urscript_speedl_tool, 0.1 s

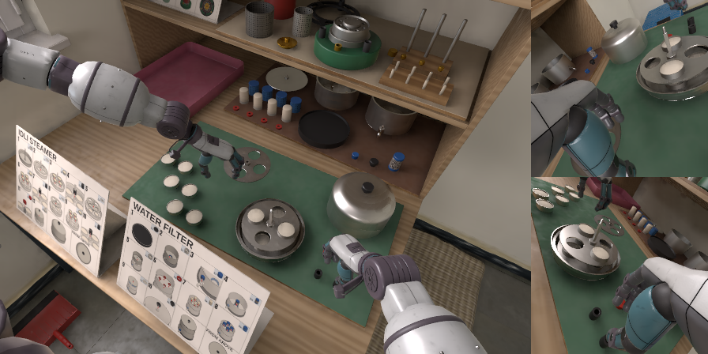R 218 814 352, -1 100 0, -20 -1 98, 38, tips 21 29 153, 34 87 154, 9 87 154. L -121 823 687, 0 100 1, -99 0 -12, 70, tips 21 -13 154, 34 -103 155, 9 -103 155. Base. Camera 926, 3 77 63, 100 -3 0

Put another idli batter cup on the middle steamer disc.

speedl(in_tool([0.000, 0.000, 0.000, 0.00, 0.00, 0.00]), a=5) # right
rq_move(174) # right
set_thumb([0.000, 0.000, 0.000]) # right
set_index([0.000, 0.000, 0.000]) # right
set_middle([0.000, 0.000, 0.000]) # right
speedl(in_tool([-0.139, 0.183, 0.016, 0.00, -0.04, 0.33]), a=5) # left
rq_move(105) # left
set_thumb([0.000, 0.000, 0.000]) # left
set_index([0.000, 0.000, 0.000]) # left
set_middle([0.000, 0.000, 0.000]) # left
set_base([0.000, 0.000, 0.00])
